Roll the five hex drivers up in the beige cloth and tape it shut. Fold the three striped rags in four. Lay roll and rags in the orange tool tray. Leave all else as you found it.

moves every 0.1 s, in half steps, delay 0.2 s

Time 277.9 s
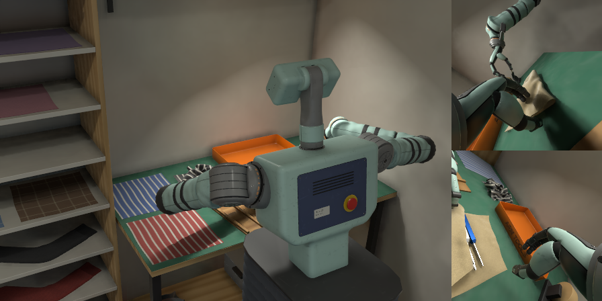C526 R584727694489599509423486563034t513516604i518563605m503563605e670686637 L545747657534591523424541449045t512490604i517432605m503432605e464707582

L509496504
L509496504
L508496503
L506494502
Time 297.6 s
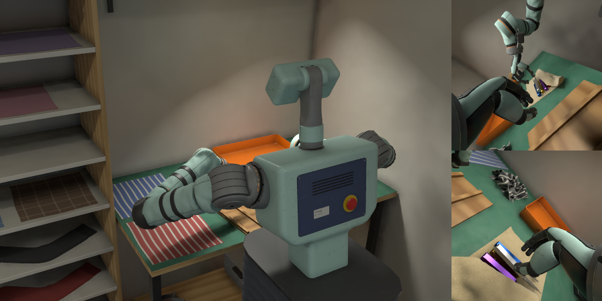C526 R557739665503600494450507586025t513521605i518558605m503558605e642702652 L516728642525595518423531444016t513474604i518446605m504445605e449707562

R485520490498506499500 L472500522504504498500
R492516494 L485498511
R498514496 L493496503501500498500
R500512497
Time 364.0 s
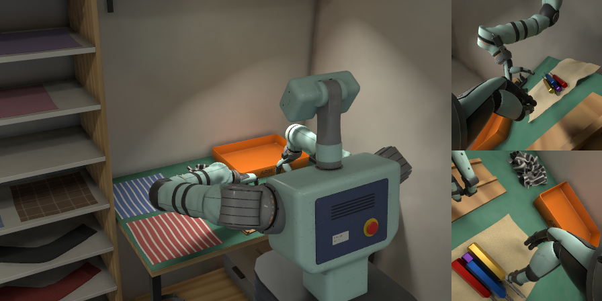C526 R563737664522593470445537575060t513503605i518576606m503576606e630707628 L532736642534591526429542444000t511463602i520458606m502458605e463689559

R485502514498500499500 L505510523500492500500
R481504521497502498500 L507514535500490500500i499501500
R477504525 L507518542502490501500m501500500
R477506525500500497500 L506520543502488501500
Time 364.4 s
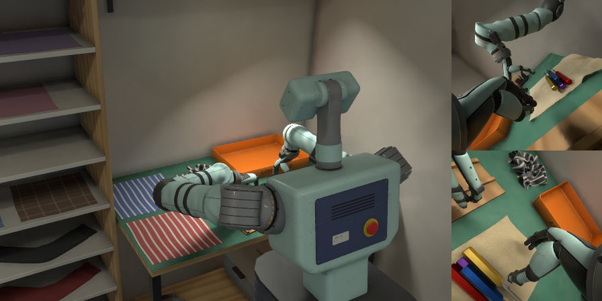C526 R560738667522592469446538575060t513503605i518576606m503576606e627708628 L533738647533591527431542441000t511463602i520459605m502459605e466690561

R479506522500500497500 L508518540502488501500
R483508517 L511518537502488501500
R486510512500500500500 L510518531502488501500
R491510509 L510516527502490501500
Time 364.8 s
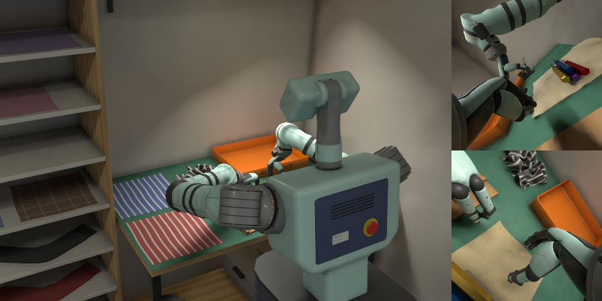C526 R555741673524591467447541574060t513503605i518576606m503576606e618706630 L535744658530591530437542435000t511463602i519460605m503459605e476694567

R494510505 L510516524502492501500
R495510504 L511514520500494500500
R497510500 L508512513500496500500
R498510499 L504510508502496501500
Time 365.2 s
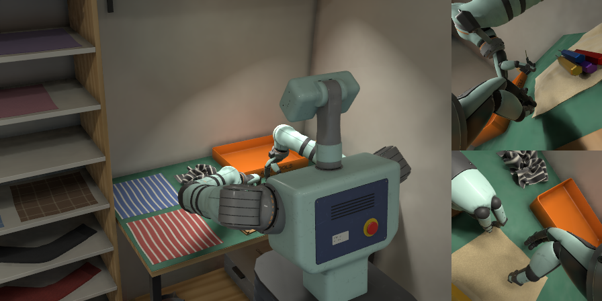C526 R554744675524591467447541574060t513503605i518576606m503576606e615706630 L537748664528591531441542432000t511463602i519460605m503459605e484698570

R500508497 L503506502
R501506496 L501504498
R501504496 L501502496
R501502496 L501500496
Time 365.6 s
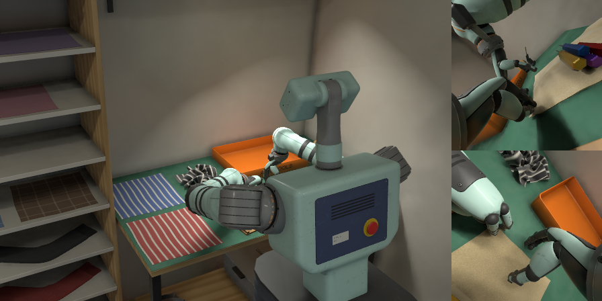C526 R554747676524591467447541574060t513503605i518576606m503576606e615707629 L538751666527591532441542431000t511463602i519460605m503459605e488699570

hold
Li499504499
Lt501491497i498510496m500504498
Lt503482492i497515492m500507496
Lt504479490i495515492m501508495
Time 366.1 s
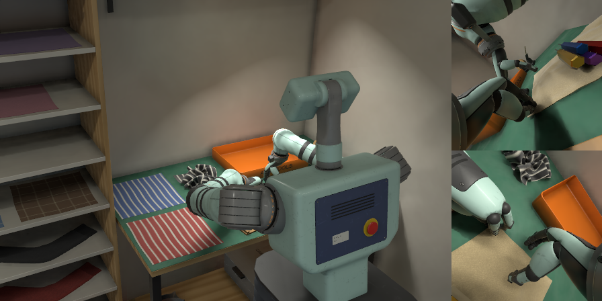C526 R554747675524591467447541574060t513503605i518576606m503576606e615707629 L538751666527591532441542431000t511463602i519460605m503459605e488700570

Li496512493
Li498513493
L499494494m501509495
Lt505482491i498513492
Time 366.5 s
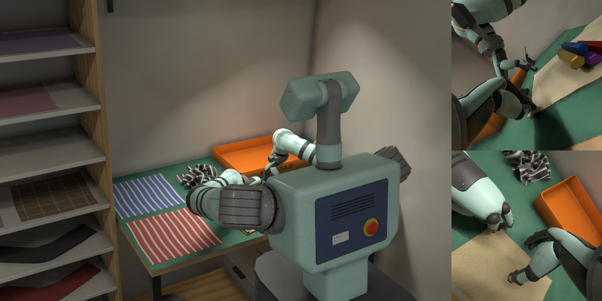C526 R554747675524591467447541574060t513503605i518576606m503576606e615707629 L538751666527591532441542431000t511459601i517465603m503458605e488700570

L501494496i498513492
hold
hold
L501496496i498512493
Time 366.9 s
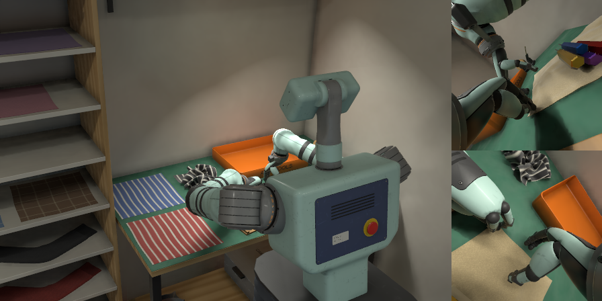C526 R554747675524591467447541574060t513503605i518576606m503576606e615707629 L538751665527591532442542431000t510458601i517466602m501459605e488700570

L501500496
L501504498t503492497i500503499m502505498
L501502498t505485492i498511494m503508496
L502500497t505483491i497513493m503509496
Lm501509495
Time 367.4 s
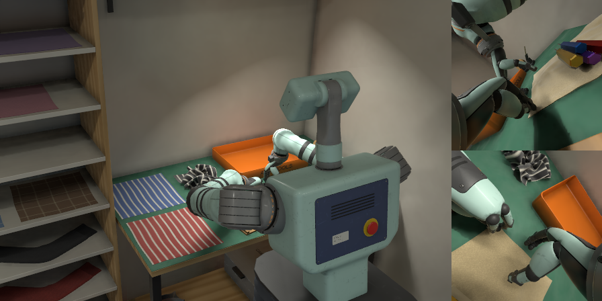C526 R554747675524591467447541574060t513503605i518576606m503576606e615707629 L538752666527591532442542431000t511458601i518465603m502459605e489701570

L502500497
L506500499t504481490
L507500500
L509498501
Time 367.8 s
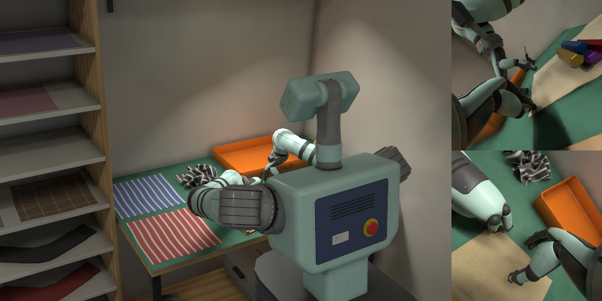C526 R554747675524591467447541574060t513503605i518576606m503576606e615707629 L538752666527591533442542431000t511459602i518465603m506458605e489701570

L508498503
L508498503
L509496501
L509496501
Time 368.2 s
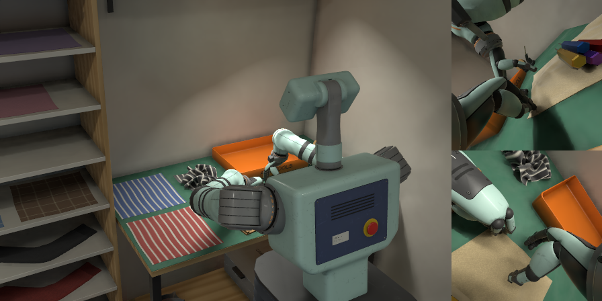C526 R554747675524591467447541574060t513503605i518576606m503576606e615707629 L539752667527591532442542431000t511459602i517466603m505459605e492701571

L509496501
L509496501
L507496500
hold
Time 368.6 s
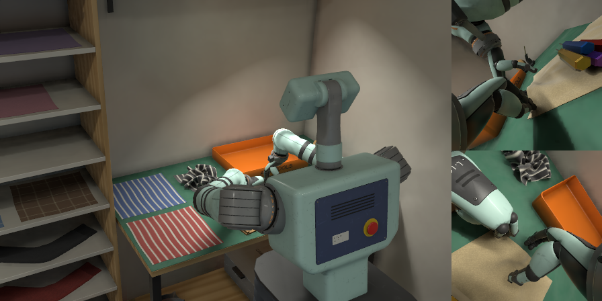C526 R554747675524591467447541574060t513503605i518576606m503576606e615707629 L541752668527591532441542431000t511459602i517466603m505458605e494701572

hold
hold
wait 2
R502496494
R504496491
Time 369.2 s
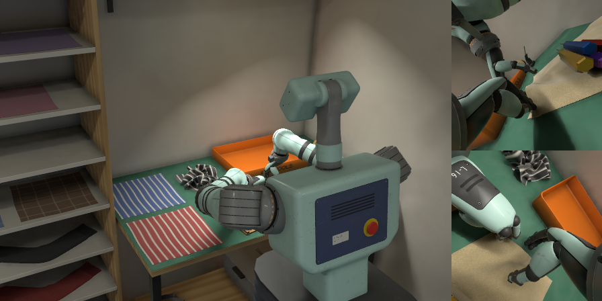C526 R554747675524591467447541574060t513503605i518576606m503576606e615707629 L542752668527591532441542431000t511459602i517466603m505458605e495701572

R508496489
R510496485
R510496483
R510496483
